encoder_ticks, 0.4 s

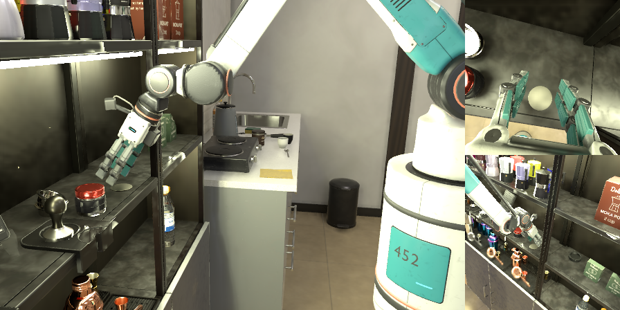R joints 48 43 144 2 58 -3, 534 -554 47, 37 -38 -85, -72 -70 0, 59. Torso joints 428. Camera 867 390 350, -56 -78 -27, -81 58 1
2596,2542,3689,2065,2705,2016,59,428

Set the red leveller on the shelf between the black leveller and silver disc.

2527,2472,3623,2028,2707,2087,65,428
